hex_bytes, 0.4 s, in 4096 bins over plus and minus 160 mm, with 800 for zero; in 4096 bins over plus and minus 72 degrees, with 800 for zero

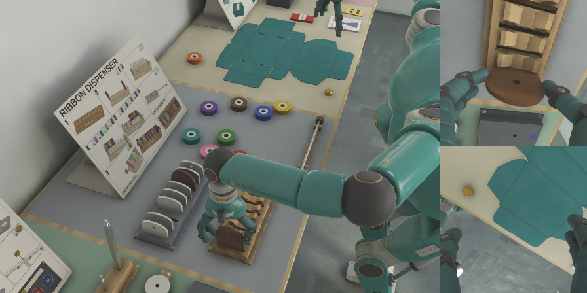R 367 767 1438, 0 100 0, -29 1 96, 126, tips 0 -75 146, 12 74 147, -12 74 147. L 13 901 647, 7 100 -4, 97 -8 -22, 71, tips 0 44 145, 12 -37 146, -12 -53 147. Base. Camera 1750, 0 68 73, 100 1 0

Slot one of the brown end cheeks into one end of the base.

80080080080080080000080080080080080080080080080080282F86087A8187F18D5800800800800800800800800800800800800
